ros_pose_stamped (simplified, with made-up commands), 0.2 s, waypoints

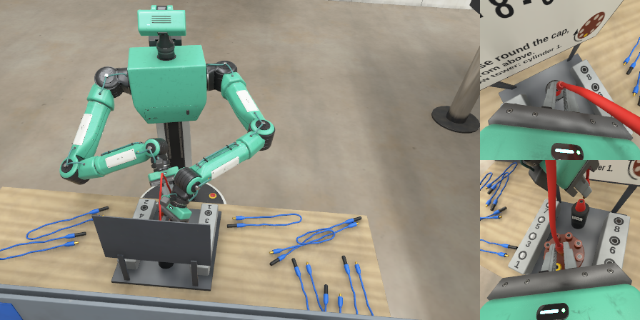R 613 -27 163, 68 19 -71, 26 -96 0, 15. L 763 -62 172, 34 -48 -81, -79 -61 2, 15. Base. Camera 1588 13 1219, -73 16 -66, 18 98 4
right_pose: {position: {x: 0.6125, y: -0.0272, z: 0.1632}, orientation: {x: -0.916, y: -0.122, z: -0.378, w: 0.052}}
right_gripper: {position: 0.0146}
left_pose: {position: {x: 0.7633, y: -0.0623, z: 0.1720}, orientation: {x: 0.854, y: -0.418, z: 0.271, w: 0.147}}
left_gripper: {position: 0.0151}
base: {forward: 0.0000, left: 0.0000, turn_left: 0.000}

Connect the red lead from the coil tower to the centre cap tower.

right_pose: {position: {x: 0.6146, y: -0.0285, z: 0.1612}, orientation: {x: -0.917, y: -0.124, z: -0.377, w: 0.048}}
right_gripper: {position: 0.0000}
left_pose: {position: {x: 0.7619, y: -0.0557, z: 0.1640}, orientation: {x: 0.857, y: -0.417, z: 0.268, w: 0.138}}
left_gripper: {position: 0.0000}
base: {forward: 0.0000, left: -0.0001, turn_left: 0.000}
